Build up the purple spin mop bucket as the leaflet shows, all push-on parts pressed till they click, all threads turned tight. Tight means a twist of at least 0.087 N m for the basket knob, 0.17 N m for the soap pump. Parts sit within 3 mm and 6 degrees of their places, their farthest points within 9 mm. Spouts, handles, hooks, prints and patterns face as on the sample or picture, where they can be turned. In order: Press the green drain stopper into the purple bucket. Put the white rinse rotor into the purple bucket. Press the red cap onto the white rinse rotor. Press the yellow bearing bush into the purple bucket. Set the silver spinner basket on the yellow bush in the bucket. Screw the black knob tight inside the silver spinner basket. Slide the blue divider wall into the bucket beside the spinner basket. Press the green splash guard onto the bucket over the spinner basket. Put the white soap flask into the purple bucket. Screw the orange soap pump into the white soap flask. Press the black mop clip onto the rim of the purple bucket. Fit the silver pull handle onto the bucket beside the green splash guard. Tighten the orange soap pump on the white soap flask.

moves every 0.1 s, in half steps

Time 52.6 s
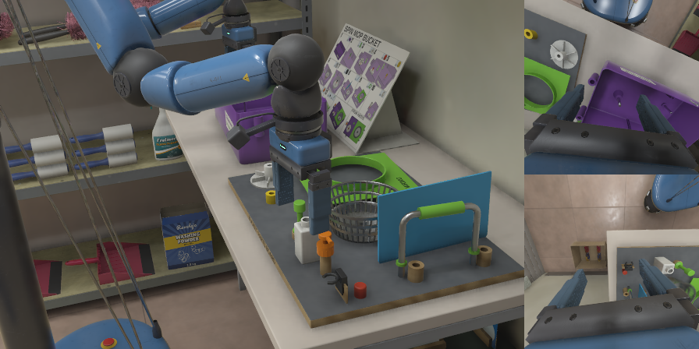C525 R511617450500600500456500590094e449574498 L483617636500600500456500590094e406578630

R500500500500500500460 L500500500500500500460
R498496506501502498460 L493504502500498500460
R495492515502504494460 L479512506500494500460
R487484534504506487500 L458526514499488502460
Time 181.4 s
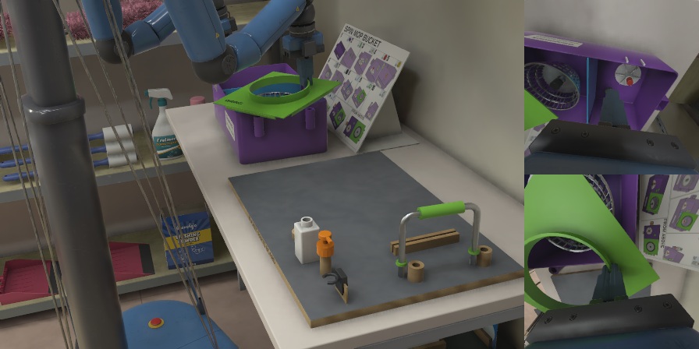C525 R525625640505600505595494532003e472590579 L473623697519598504479500598000e401595652

R493502534500536504500
R491504533500536504500
R491504533500536504500 L500500500
R491506533498536504500
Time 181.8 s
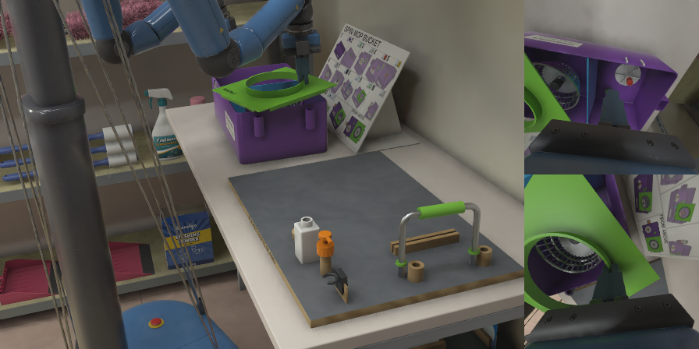C525 R524626648503600504600497504003e474588584 L473623697519598504479500598000e401595652

R492508532498534505500
R491514529498534505500
R494516523497532503500
R496514514497522503500
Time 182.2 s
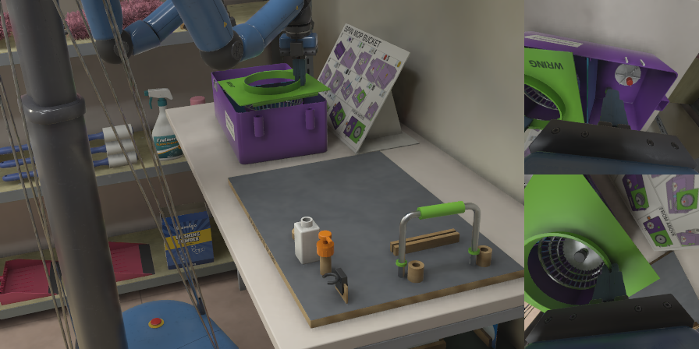C525 R522629654501600501597499478003e476585589 L473623697519598504479500598000e401595652

R497508507499514502500
R497504501
hold
hold
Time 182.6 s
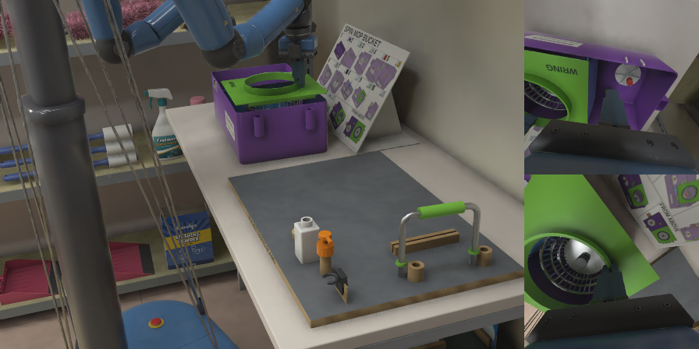C525 R522631655501600500596499471003e476585590 L473623697519598504479500598000e401595652

hold
hold
R498510499501500503500 L505500485
R498520499 L512500464
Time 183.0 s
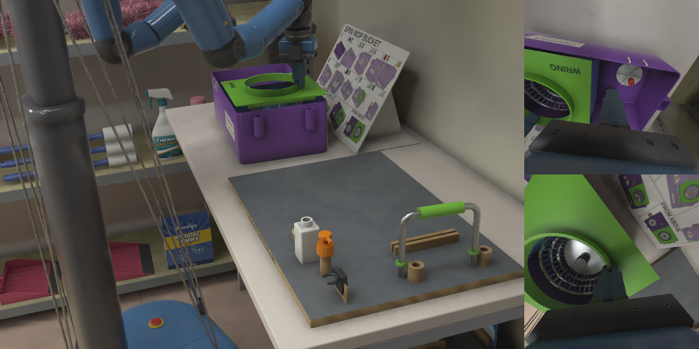C525 R522632655500600500596500471003e476585590 L474623694519598504479500598000e400595651

R499520497 L524500434
R498514499 L533500409
R498508499 L535502399
L534504401
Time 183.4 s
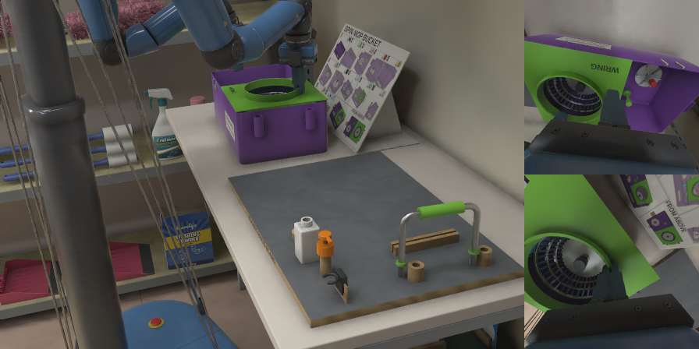C525 R521635655500600501596500472003e476585590 L481624675519598505479499598000e399595648

L526516424
L515526452
L506526477
L503520493
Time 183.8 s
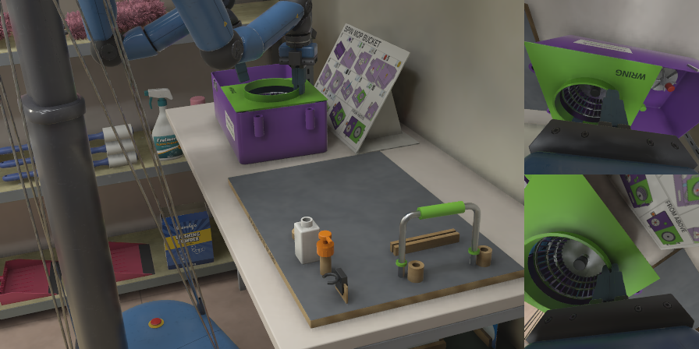C525 R521635655500600500596500472003e476586590 L484629666519598505478500598000e398595647

L501510498
L500502500
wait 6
L501498498
hold
hold
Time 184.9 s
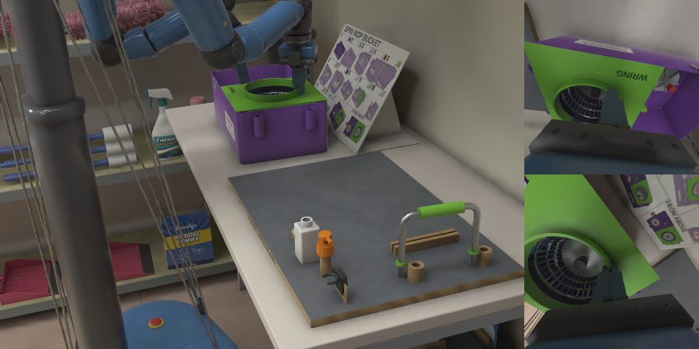C525 R521635655500600501596500472003e476586590 L484629666519598504479500598000e398595647

hold
R501502498 L500506500
R500506500 L500512500
R500514500 L500518500
R500518500 L500522500
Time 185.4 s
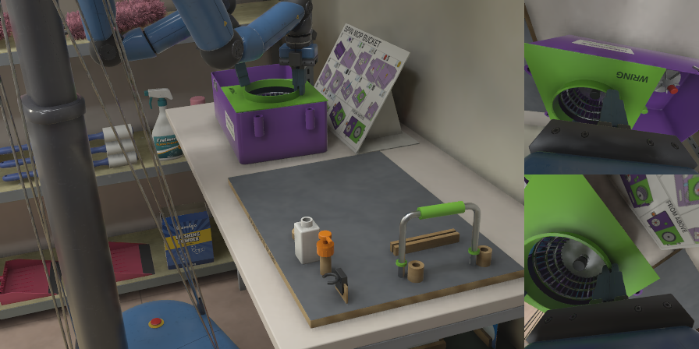C525 R521636655499600500596501472003e476585590 L484632666519598504479500598000e397595647

R499524497 L500520500
R501526498 L502520501
L502522501
hold
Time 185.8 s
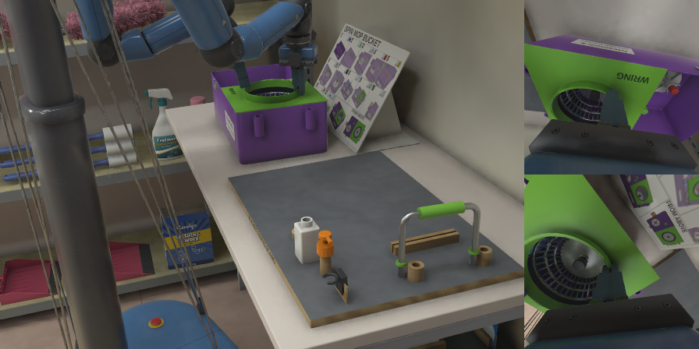C525 R521636655500600500596500472003e476585590 L484632666521598505478500598000e397595647

hold
R501512498 L500510500
R501498498 L500498500
R501496498 L500486500
L500478500
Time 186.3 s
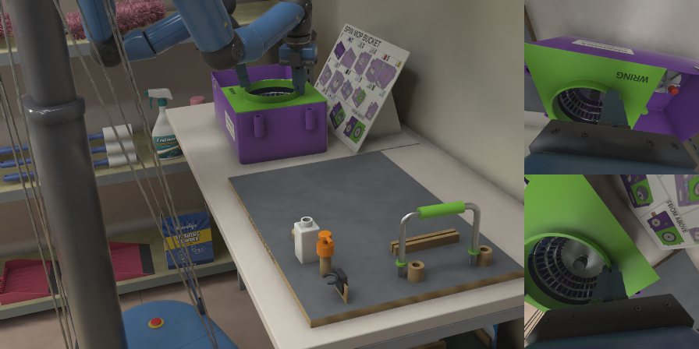C525 R521636655500600501596500472003e475586589 L484631666519598504479500598000e398596647

L496482498
hold
hold
hold
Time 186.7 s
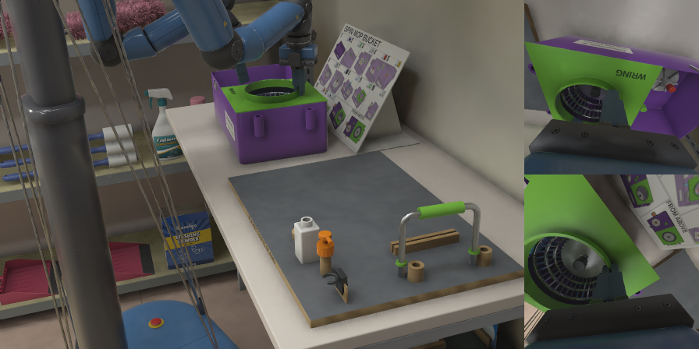C525 R521636655500600501596500472003e476586590 L484629666519598504479500598000e398595647

L501500498
L501500498
L502500496
hold
hold
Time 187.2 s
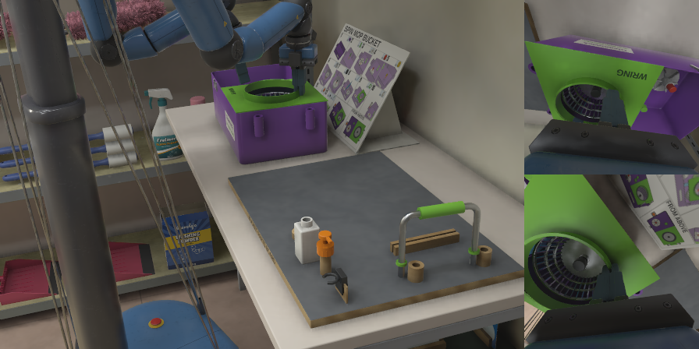C525 R521636655500600501596500472003e476586589 L484629666519598504479500598000e398595647

hold
R501496498500500500514
hold
hold
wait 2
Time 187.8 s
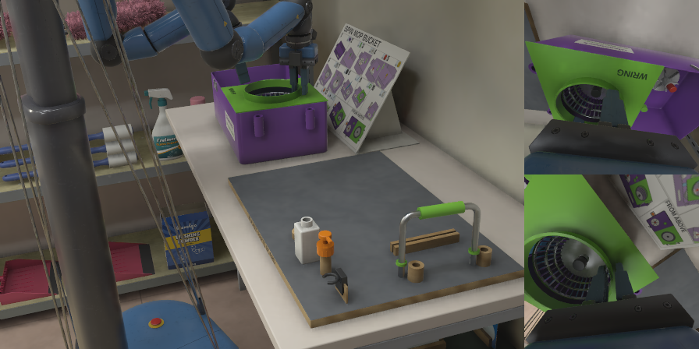C525 R522636655500600501596500472017e476585589 L484629665519598504479500598000e398595647

hold
hold
hold
hold
R498490499 L490496513500496500500
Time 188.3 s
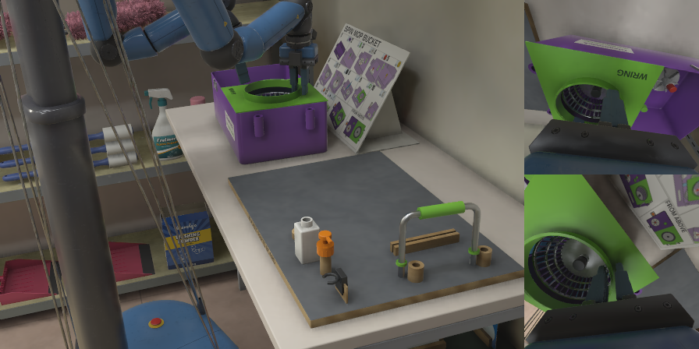C525 R522636655500600500596500472017e476585590 L484629665519598504479500598000e398595647

R498480499 L479494528497490501500
R500472500 L460492548495480502500
R500466496500500500540 L443492566494470504500
R499470473504498495540 L432498577493466506500
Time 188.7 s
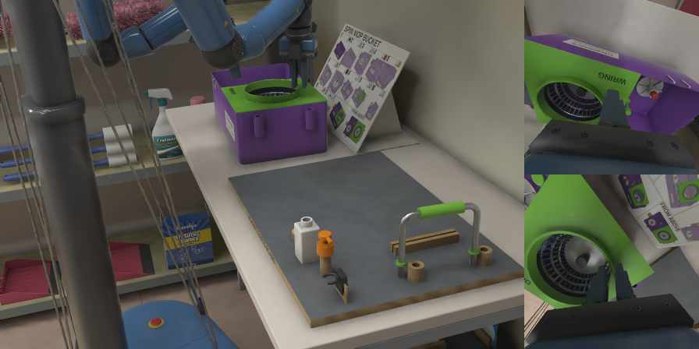C525 R522630654500600501596500472017e476585590 L476628676517598503464503593000e395595647

R499476445507496490540 L426504574493464506500
R497474420512494483540 L424512566492464507500
R498470409518492480536 L421520558491464509500
R497472406518492480500 L419528551491464509500
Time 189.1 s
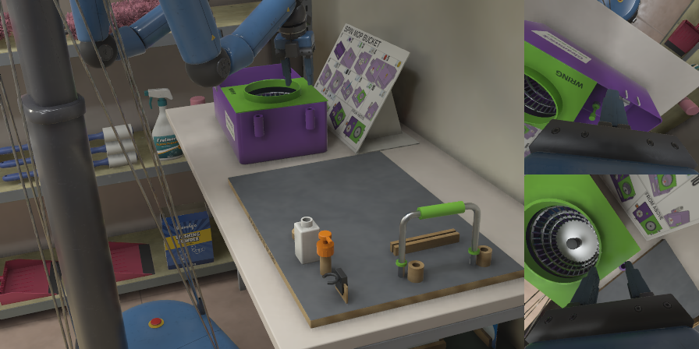C525 R521624639511599511597492476054e467592574 L459630691512599500441507580000e391595645

R498478413514494480500 L420534549491464509500
R500486436508496486500 L419542547490464508500
R500494461503496493500 L419548542490464508500
R501500483 L417554537491464509500
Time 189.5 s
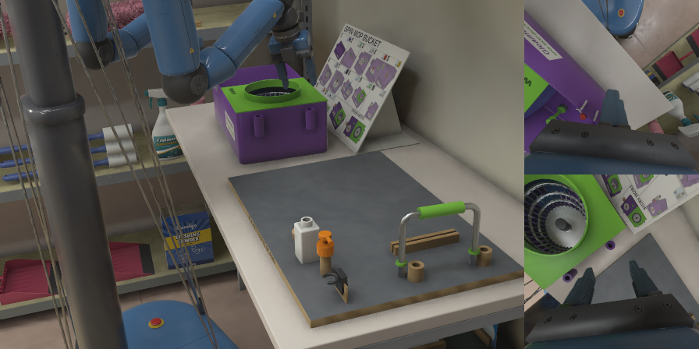C525 R521620624521596519596484478062e457595561 L441639701507600495421509560000e390595642

R502502496 L418558531491466509500
L417562523490466508500
L416566521490464507500
L416568515492464507500
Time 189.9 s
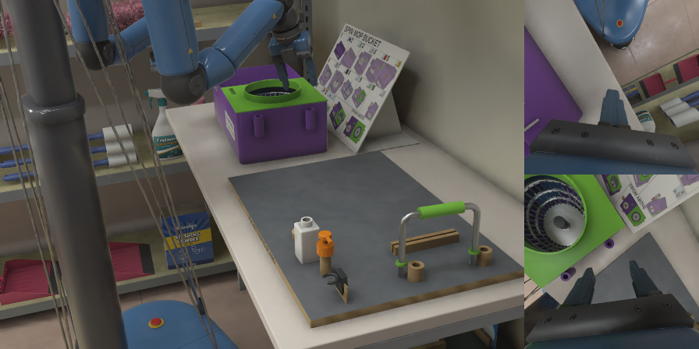C525 R521620624521596519596483479062e457595561 L423652707504599488407508536000e390595640

L416570510492464507500
L416572506493464506500
L419574500496466505500
L418574496498466505500
